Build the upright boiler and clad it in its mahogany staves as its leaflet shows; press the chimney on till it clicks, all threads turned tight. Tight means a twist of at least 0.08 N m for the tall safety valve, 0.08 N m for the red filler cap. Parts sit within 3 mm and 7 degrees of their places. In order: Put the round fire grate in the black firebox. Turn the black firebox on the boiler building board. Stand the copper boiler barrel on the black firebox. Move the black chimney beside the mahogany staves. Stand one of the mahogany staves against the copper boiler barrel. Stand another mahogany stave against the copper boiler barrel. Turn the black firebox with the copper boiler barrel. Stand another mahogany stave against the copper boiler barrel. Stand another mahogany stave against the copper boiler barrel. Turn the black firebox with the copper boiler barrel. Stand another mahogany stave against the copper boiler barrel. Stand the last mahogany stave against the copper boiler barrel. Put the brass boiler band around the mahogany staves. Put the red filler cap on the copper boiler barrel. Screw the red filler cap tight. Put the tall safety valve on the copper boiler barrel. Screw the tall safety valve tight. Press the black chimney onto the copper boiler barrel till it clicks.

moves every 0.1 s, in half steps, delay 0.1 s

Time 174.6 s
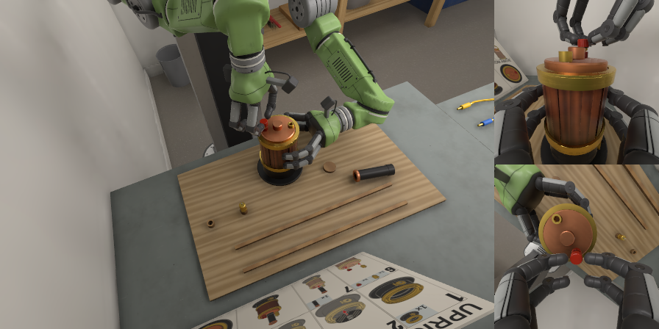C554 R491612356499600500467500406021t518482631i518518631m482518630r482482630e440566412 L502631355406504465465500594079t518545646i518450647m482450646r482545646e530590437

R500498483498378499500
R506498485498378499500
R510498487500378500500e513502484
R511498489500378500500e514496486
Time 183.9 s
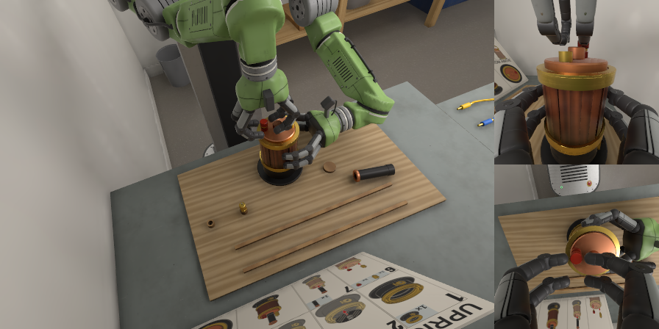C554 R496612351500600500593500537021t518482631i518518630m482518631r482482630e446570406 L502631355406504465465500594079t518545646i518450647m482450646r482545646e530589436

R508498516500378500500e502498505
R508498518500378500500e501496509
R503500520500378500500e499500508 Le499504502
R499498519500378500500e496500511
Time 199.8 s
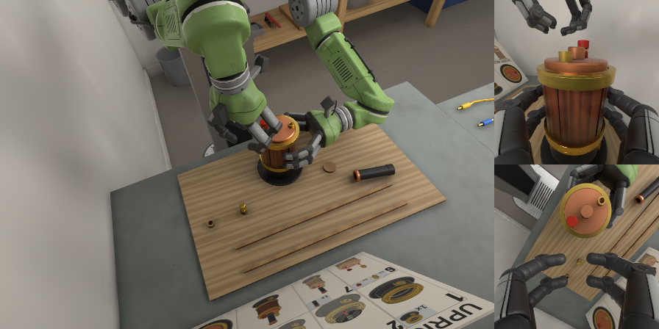C554 R487606339503600507588501452026t518479631i518521631m482521630r482479631e444565398 L502631355406504465465500594079t518545646i518450647m482450646r482545646e530590437

R492532471494416498500e505508483 Le501496496
R492536473494416498500
R492540473494416498500
R490550472494416498500
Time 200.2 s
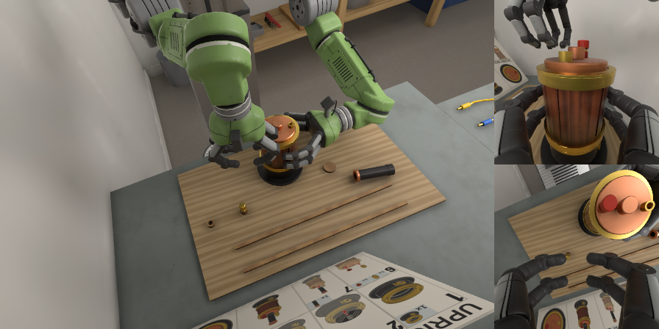C554 R485614333501600507600498510026t518479631i518521631m482521630r482479631e445566394 L502631355406504465465500594079t518545646i518450647m482450646r482545646e530589436

R492562473493416497500
R492572473493416497500
R492578473493418497500
R491574475494424498500
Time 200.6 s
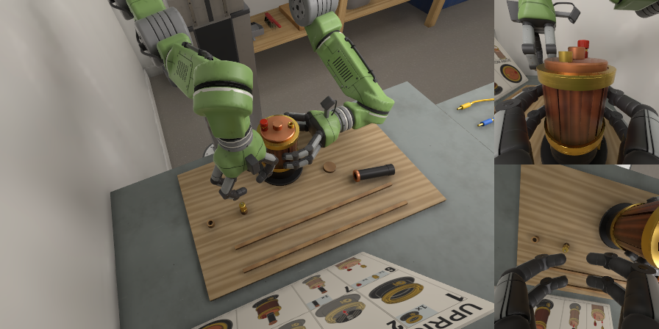C554 R483627326500600504577498564026t518479631i518521631m482521630r482479631e446576391 L502631355406504465465500594079t518545646i518450647m482450646r482545646e530589436

R492564477494436498500
R495546485494454498500
R497528492494470498500
R498512499
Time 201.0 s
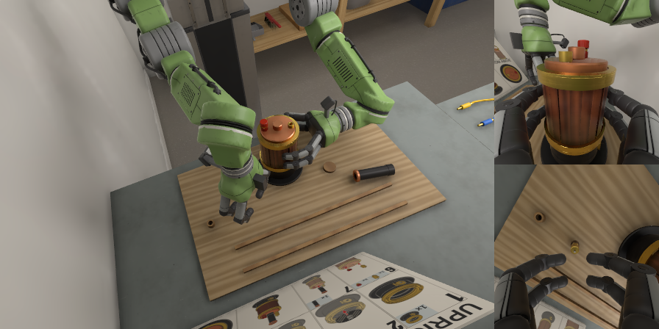C554 R482639322500600501545499589026t518479631i518521631m482521630r482479631e445582389 L502631355406504465465500594079t518545646i518450647m482450646r482545646e530589436

hold
hold
R499498502500500500500
hold
hold
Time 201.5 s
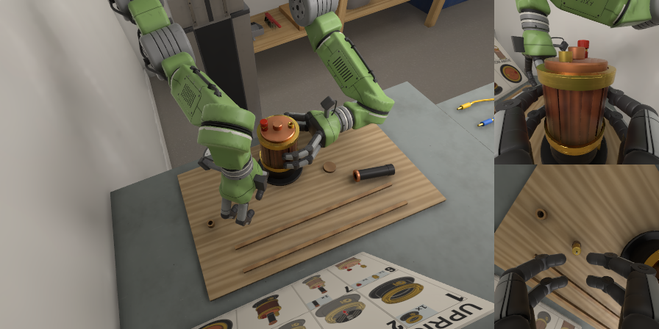C554 R482640322500600500542500591026t518479631i518521631m482521630r482479631e445583389 L502631355406504465465500594079t518545646i518450647m482450646r482545646e530589436

R499508502e500488500 Le506484490
R499518502e500492500
R497530503
R499534504498500499500
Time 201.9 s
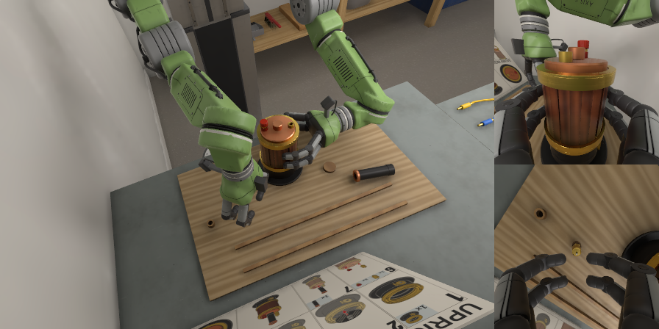C554 R482643322500600501542500591026t518479631i518521631m482521630r482479631e445583389 L502631355406504465465500594079t518546646i518450647m482450646r482546646e530588435

R499522502
R499512502
hold
hold
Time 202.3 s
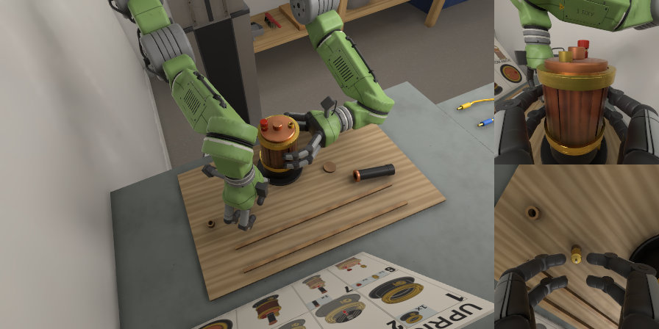C554 R482648322500600500542500591026t518479631i518521631m482521630r482479631e445584390 L502631355406504465465500594079t518545646i518450647m482450646r482545646e530588435

hold
Rt500505500i500495500m500495500r500505500
hold
Ri500495500r500505500
Rt500503500i500495500m500495500r500505500
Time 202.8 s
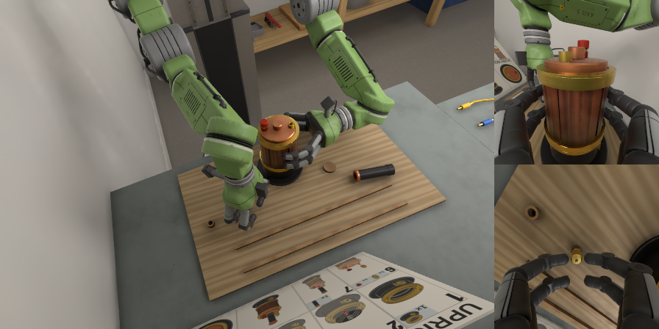C554 R482648322500600500542500591018t518483631i518517631m482517630r482483631e445584390 L502631355406504465465500594079t518545646i518450647m482450646r482545646e530588435

Ri500495500m500495500r500505500
Rt500503500i500495500m500495500r500505500
Rt500501500i500500499m500495500r500505500
Rt500499500i500501500m500495500r500505500
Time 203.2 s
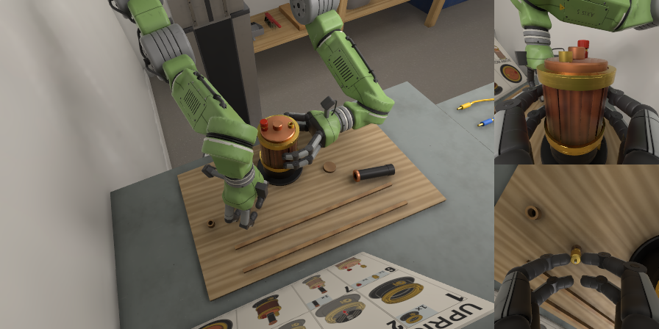C554 R482648322500600500542500591012t518485631i518513631m482512630r482488631e445584390 L502631355406504465465500594079t518545646i518450647m482450646r482545646e530588435

R499500502m500495500r500505500
Rm500495500r500505500
Rt500502500i500499500m500499500r500501500
Rt500505498i500495498m500497498r500503498
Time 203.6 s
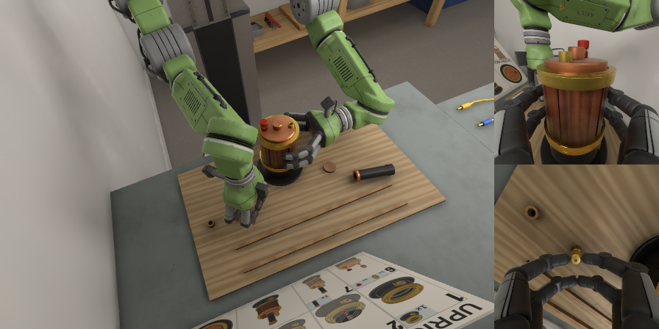C554 R482648322500600500542500591015t518484631i518515631m482507631r482493631e445584390 L502631355406504465465500594079t518545646i518450647m482450646r482545646e530588435

Rt500507497i500492496m500494496r500506496
Rt500505497
Rt500505498i500492497r500506497
hold
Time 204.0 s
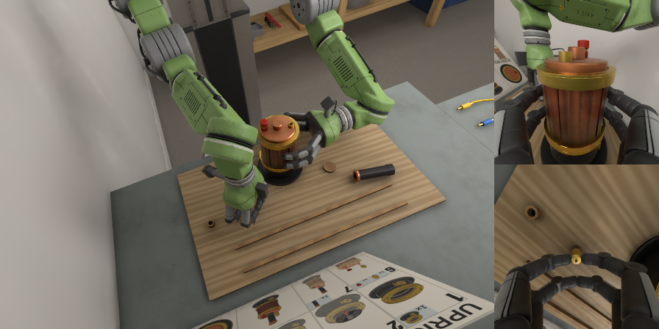C554 R482648322500600500542500591011t518487631i518513631m482506630r482494630e445584390 L502631355406504465465500594079t518545646i518450647m482450646r482545646e530588435

hold
R497496501
R497492501
R499486502
R499476502
R499460502
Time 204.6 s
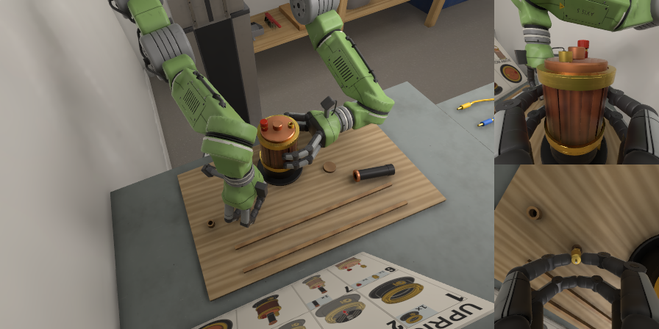C554 R482646322500600500542500591010t518487631i518513631m482506630r482494630e445583390 L502631355406504465465500594079t518545646i518450647m482450646r482545646e530588435

R499442504
R499418504
R499398502
R499384502
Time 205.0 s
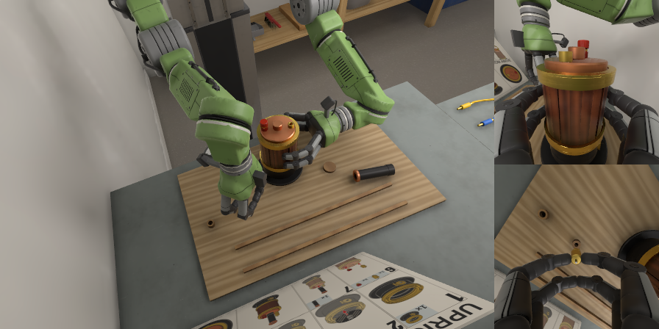C554 R482633322501600499542501591010t518487631i518513631m482506630r482494630e445579390 L502631355406504465465500594079t518545646i518450647m482450646r482545646e530588435

R501380503502496501500
R506390511501486503500
R513408522501470503500
R525438538502448501500e512452513 Le501502496
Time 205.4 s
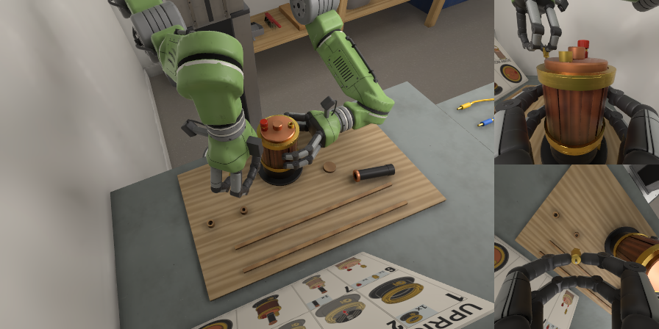C554 R483610323500600499536501593010t518487631i518513631m482506630r482494630e447568389 L502631355406504465465500594079t518545646i518450647m482450646r482545646e530588435

R535462551502430501500e509456525 Le501504498
R542482562502416501500 Lt500469493i500549490
R544490567502408501500
R546494568502406501500
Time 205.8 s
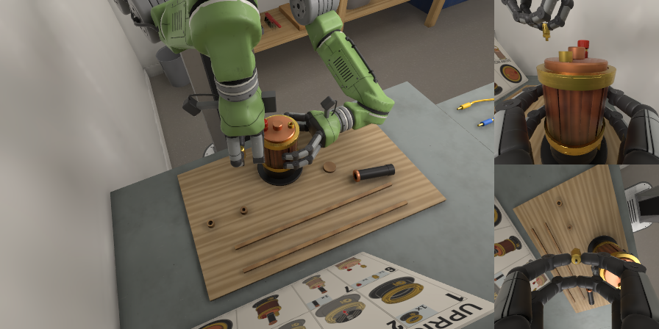C554 R491603333500600499485501599010t518487631i518513631m482506630r482494630e449564395 L502631355406504465465500594079t518545646i518450647m482450646r482545646e530588436

R547492566500406500500
R547494566500406500500
R547494566502408501500
R545496564503412499500
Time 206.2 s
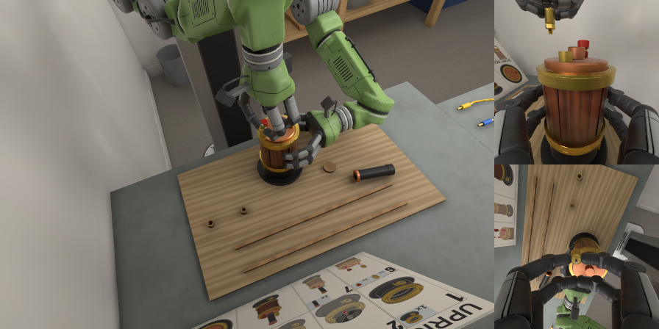C554 R501602347500600499427501568010t518487631i518513631m482506630r482494630e452566401 L502631355406504465465500594079t518545646i518450647m482450646r482545646e530588436

R541498560503418499500
R530506549502434501500
R521512534500452500500
R510520519501474498500
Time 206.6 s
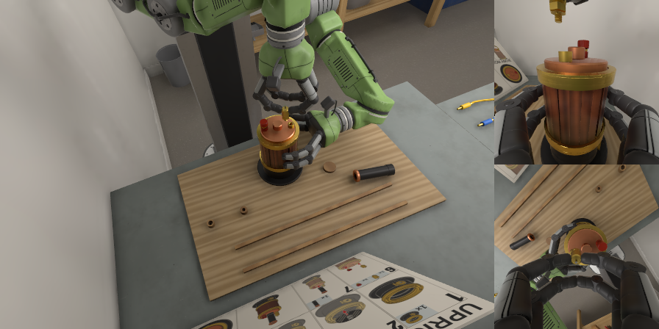C554 R509602358500600500402500521010t518487631i518513631m482506630r482494630e454568405 L502631355406504465465500594079t518545646i518450647m482450646r482545646e530588436

R503522508
R499516502
R497510501
R497504501500500500500
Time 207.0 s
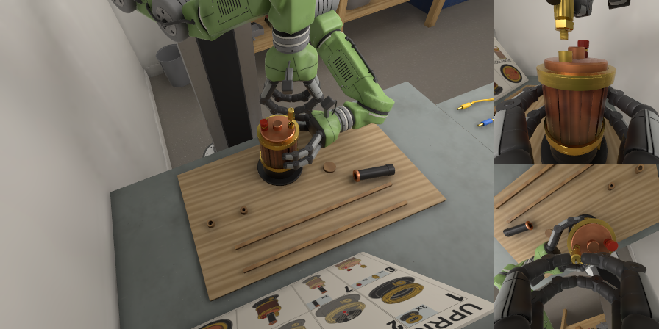C554 R510606359501600501401501513010t518487631i518513631m482506630r482494630e454572406 L502631355406504465465500594079t518545646i518450647m482450646r482545646e530588436

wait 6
R497498503
hold
hold
hold
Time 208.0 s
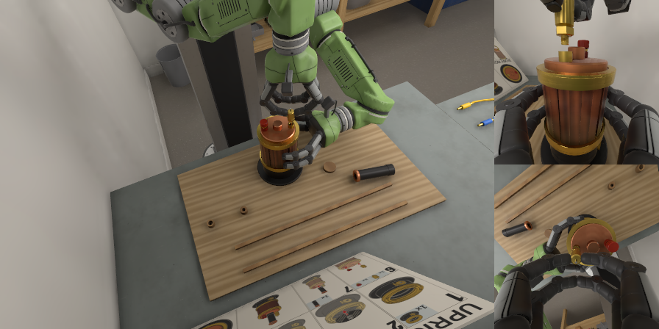C554 R510607359500600501401500513010t518487631i518513631m482506630r482494630e454572406 L502631355406504465465500594079t518545646i518450647m482450646r482545646e530588436

R497500501
R497502501
R497504503
R499506504498500499500e497502501
R499506504e497502501
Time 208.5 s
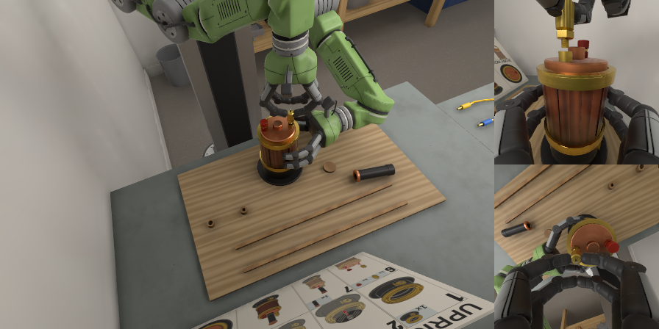C554 R510608359500600501401500513010t518487631i518513631m482506630r482494630e454572406 L502631355406504465465500594079t518545646i518450647m482450646r482545646e530588436

R497504501e498500499
R497504501e499498497
Re499498497
R497502501
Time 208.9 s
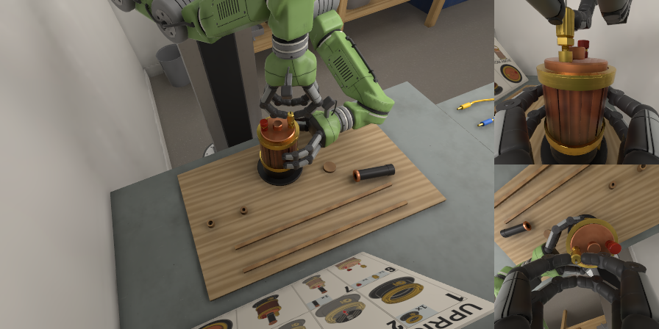C554 R510609359501600500401501513010t518487631i518513631m482506630r482494630e454572406 L502631355406504465465500594079t518545646i518450647m482450646r482545646e530588435

hold
hold
R502498501500524500500
R504498500500552500500
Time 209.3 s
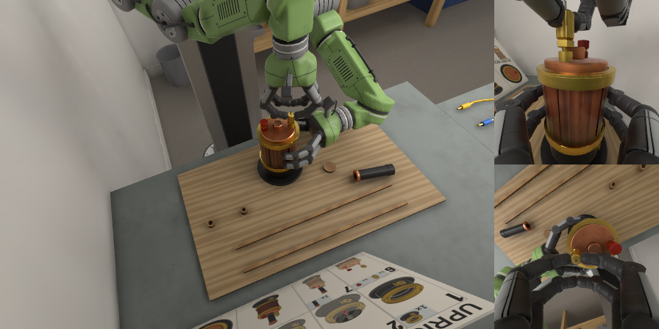C554 R510609359501600500402501519010t518487631i518513631m482506630r482494630e454572406 L502631355406504465465500594079t518545646i518450647m482450646r482545646e530588435

R510498497500586500500
R512498492501608498500
R511498489501620498500
R508498486498622499500
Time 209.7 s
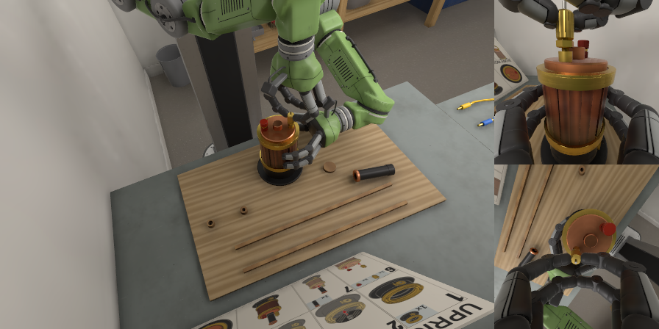C554 R512609358501600500429500571010t518487631i518513631m482506630r482494630e455569406 L502631355406504465465500594079t518545646i518450647m482450646r482545646e530588435

R504498484498622499500
R500498483500622500500
R496498483500620500500
R494498483500622500500
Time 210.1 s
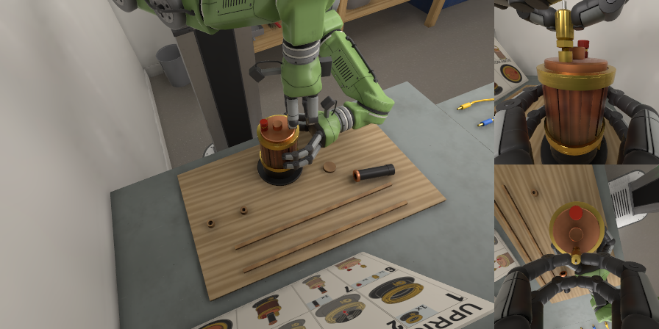C554 R514609354500600499519501598010t518487631i518513631m482506630r482494630e456562404 L502631355406504465465500594079t518545646i518450647m482450646r482545646e530588435

R489498485500622500500
R486498488498622499500
R482498491498620499500
R479498494500622500500
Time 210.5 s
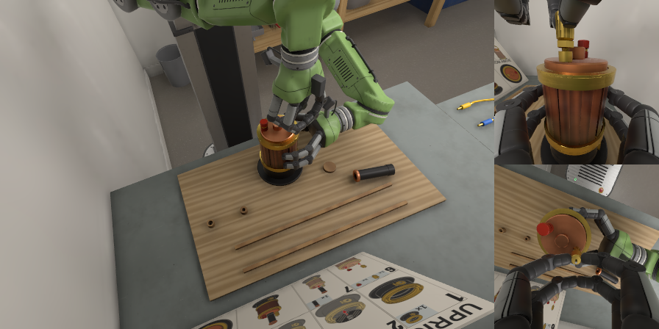C554 R511609351499600499587501549010t518487631i518513631m482506630r482494630e455557403 L502631355406504465465500594079t518545646i518450647m482450646r482545646e530588435

R477498497501622498500e490494498
R478498500500622500500e489506500
R479498504500622500500e490510503
R479498509500622500500e490508504
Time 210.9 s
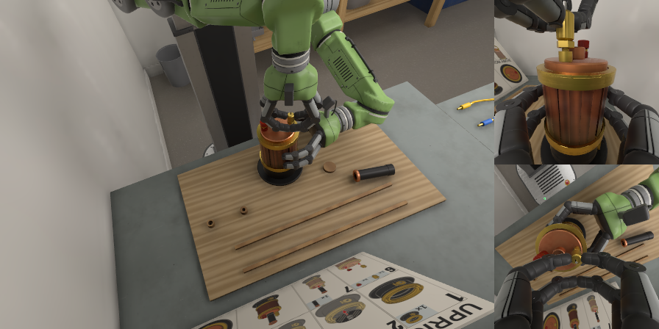C554 R508609350499600500597501475010t518487631i518513631m482506630r482494630e453556403 L502631355406504465465500594079t518545646i518450647m482450646r482545646e530588436

R482498512500622500500e489510506
R485498516500622500500e490506509
R488498519500622500500e492506510
R492498520500622500500e492512510 Le501498496
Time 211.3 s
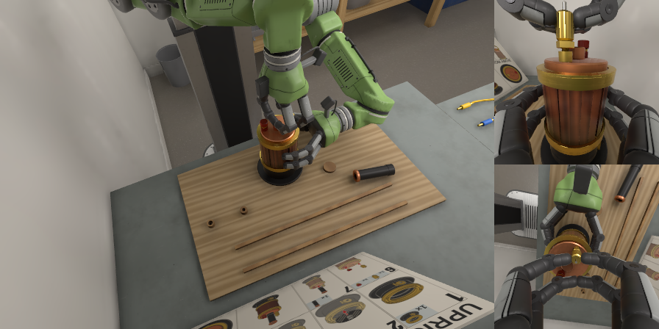C554 R505609353499600500534501406010t518487631i518513631m482506630r482494630e450558406 L502631355406504465465500594079t518545646i518450647m482450646r482545646e530588436

R496498520500622500500t500504498i500492495e494512509
R501498520501622498500e497510507 Le501496496
R505498519500622500500e500506506
R508498518500620500500e502498505
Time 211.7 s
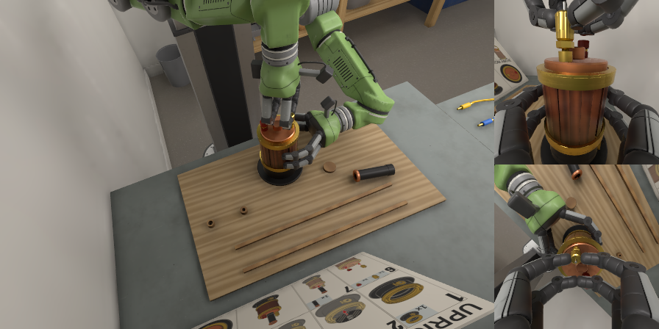C554 R505609357500600501460501408010t518486631i518513631m482506630r482494630e449560408 L502631355406504465465500594079t518545646i518450647m482450646r482545646e530588436

R507498514500598500500e503492503
R505498509501572498500e502494501
R502498505500540500500e503500499
hold
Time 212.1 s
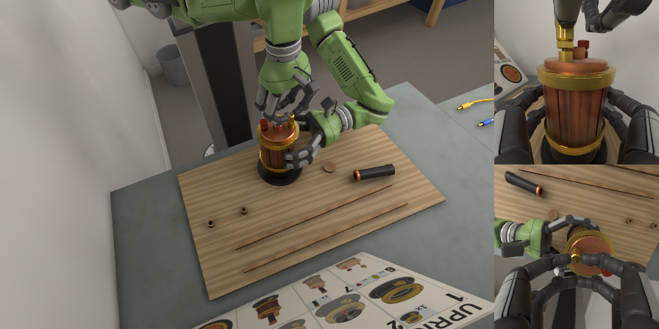C554 R507609359500600501412501452010t518486631i518513631m482506630r482494630e449559409 L502631355406504465465500594079t518545646i518450647m482450646r482545646e530588435

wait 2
Rt500502499i500496498m500497499r500503499
Rt500501500i500499500m500499500r500501500
Rt500499500i500501500m500501500r500499500
Rt500498500i500502500m500502500r500498500
Rt500498499i500502499m500502499r500498499
Rt500497499i500503499m500503499r500497499
Rt500495499i500505500m500509500r500490500
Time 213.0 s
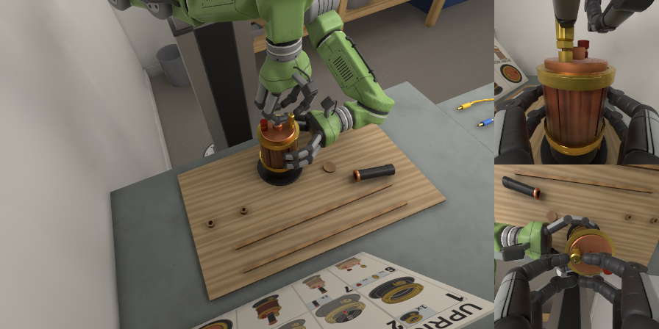C554 R507609359500600501412500452015t518484632i518515631m482508630r482492631e449559409 L502631355406504465465500594079t518545646i518450647m482450646r482545646e530588435

Rt500497500i500503500
Rt501500500i500501500
Rt500502500
R497498501500488500500
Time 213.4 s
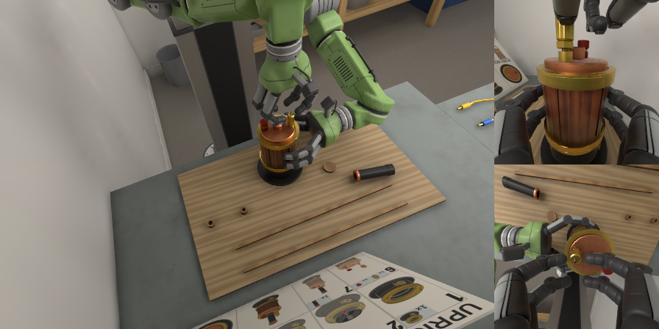C554 R507609359500600501412500452021t518481631i518518631m482517630r482483631e449559409 L502631355406504465465500594079t518545646i518450647m482450646r482545646e530588435

R494500498500468500500
R491500494498436499500
R489500491498406499500
R490500487500386500500
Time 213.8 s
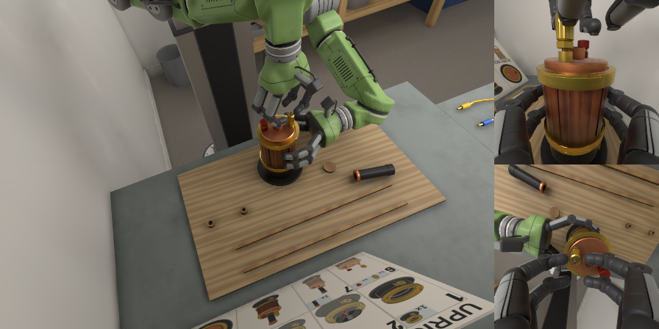C554 R506609358500600500432500427020t518482631i518518631m482517630r482483631e449562408 L502631355406504465465500594079t518545646i518450647m482450646r482545646e530588435

R491500485500380500500e509524484 Le501498496
R496498483500378500500
R498498484500376500500
R502498484500376500500
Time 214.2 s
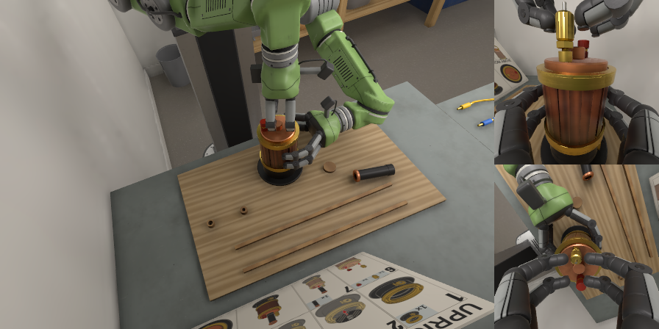C554 R505610355500600500499500400020t518482631i518518631m482517630r482482631e450565406 L502631355406504465465500594079t518545646i518450647m482450646r482545646e530588435

R506500485500378500500
R510498487500378500500e514504486
R512498492500378500500
R515498495500378500500
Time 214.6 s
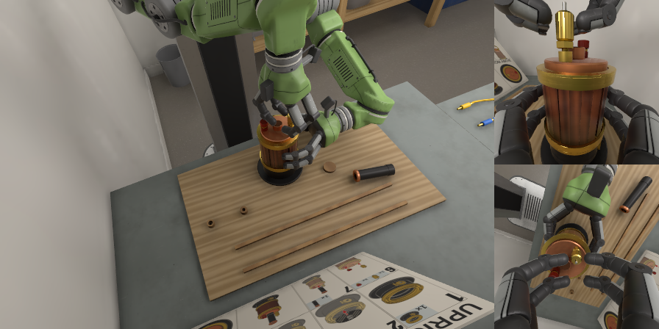C554 R507610351499600500583501444020t518482631i518518631m482517630r482482631e454567402 L502631355406504465465500594079t518545646i518450647m482450646r482545646e530587435

R516498498498378499500e514502493
R516498502499378497500e513500494
R517498507500378500500e512498498
R515500510500376500500e512504498 Le501500498
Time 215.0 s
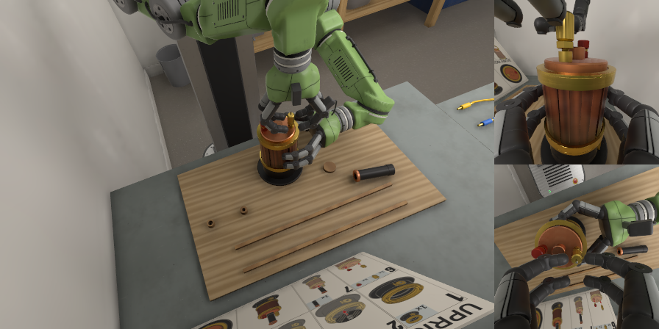C554 R510610351500600500596500527020t518482631i518518631m482517630r482482631e456568401 L502631355406504465465500594079t518545646i518450647m482450646r482545646e530588435

R512498513500378500500e507502503
R508500516500378500500e504502506
R506498517500378500500e501502507
R503498519500378500500e498502510
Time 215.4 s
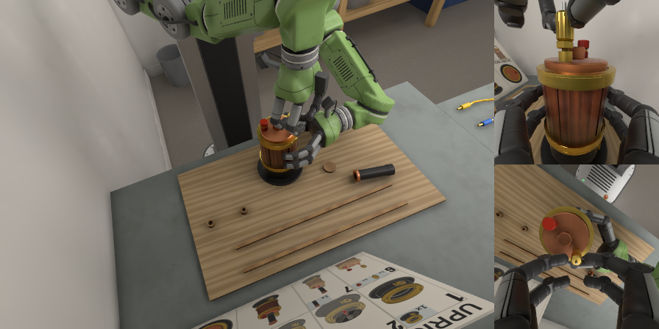C554 R513610353500600500540500591020t518482631i518518631m482517630r482482631e457568403 L502631355406504465465500594079t518545646i518450647m482450646r482545646e531587435

R498498521500378500500e496500511 Le499504502
R494498519500376500500e490500513
R490500520500378500500e488502513
R487498516501378498500e490502509
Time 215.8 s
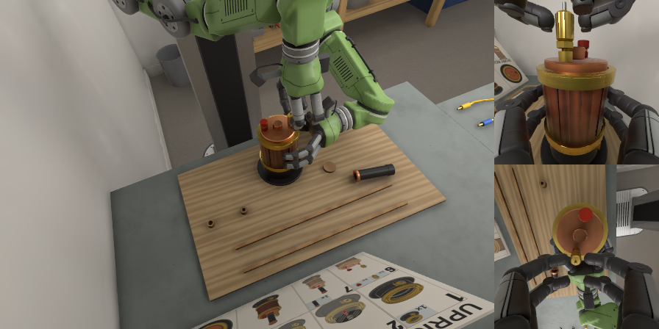C554 R513610357500600500456500590020t518482631i518518631m482517630r482482631e456568405 L502631355406504465465500594079t518545646i518450647m482450646r482545646e530588435

R484498513500378500500e488502508
R483500510500392500500e491504505 Le500504500
R486498507500414500500e495510502 Le500504500
R491500505500444500500
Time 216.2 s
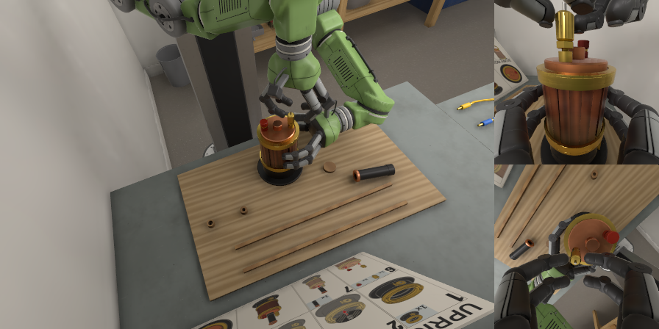C554 R511610359500600500407500538020t518482631i518518631m482517630r482482631e454569407 L502631355406504465465500594079t518545646i518450647m482450646r482545646e530587435

R495498502500474500500
hold
hold
hold
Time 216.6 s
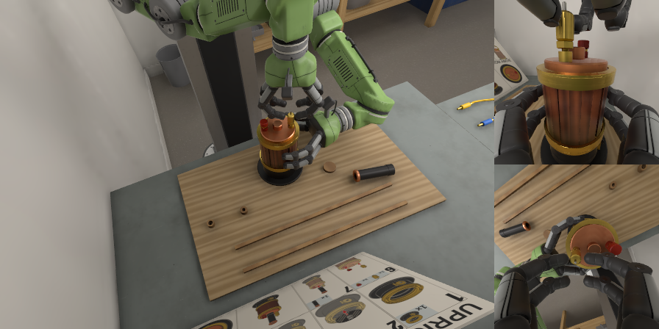C554 R510610359500600500401500513020t518482631i518518631m482517630r482482631e453570407 L502631355406504465465500594079t518545646i518450647m482450646r482545646e530588436

R500500500t500506500i500495500m500496501r500505500
R500500500500502500500
R500500500i500495500m500495500r500505500
R499500502t500499500i500498500m500495500r500505500
Ri500500499m500495499r500505500
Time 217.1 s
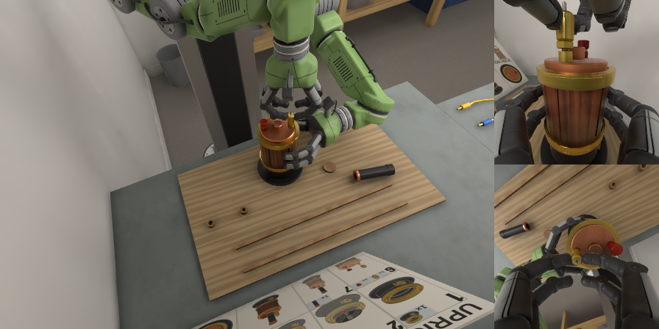C554 R510610359500600500401500514012t518487631i518515631m482513631r482487631e453570407 L502631355406504465465500594079t518545646i518450647m482450646r482545646e530588436

Rm500495500r500505500
Rm500495500r500505500
R499498502500504500500m500495500r500505500
R502498501500524500500t500502499i500498500m500499499r500502499
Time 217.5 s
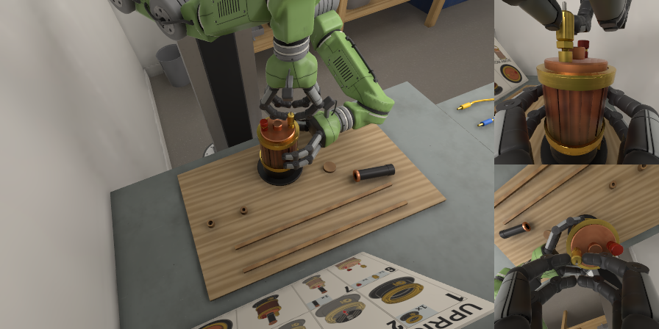C554 R510610359500600500401500515014t518485631i518515630m482507631r482493631e453570407 L502631355406504465465500594079t518545646i518450647m482450646r482545646e530588435

R504498500500550500500t500504498i500495498m500496497r500504497
R510498497500582500500t500505497i500493497m500495496r500505496
R511498494500606500500t500505498i500493497m500494497r500506497
R511498489500618500500
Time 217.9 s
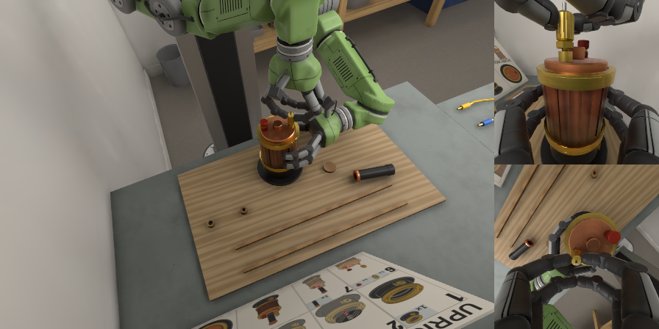C554 R512610358500600500416500554011t518487630i518514630m482506630r482494630e454568406 L502631355406504465465500594079t518545646i518450647m482450646r482545646e530588436

R510498487498622499500r500505497
R506498485498624499500
R502498484500624500500i500493497m500495497
R498498484500622500500
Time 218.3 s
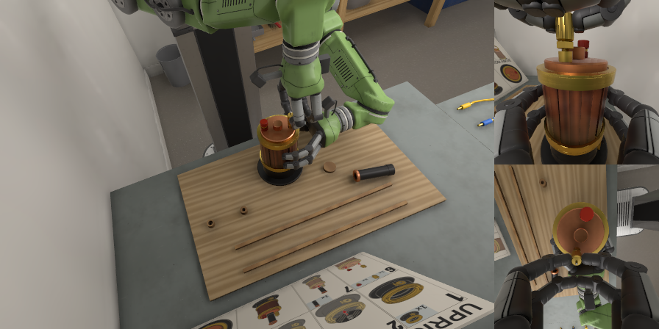C554 R514610355500600500498500600010t518487631i518514630m482506630r482494630e456561404 L502631355406504465465500594079t518545646i518450647m482450646r482545646e530588435

R493498484500622500500
R491498485500622500500
R488498487500622500500e497482492
R485498490500620500500e495492496
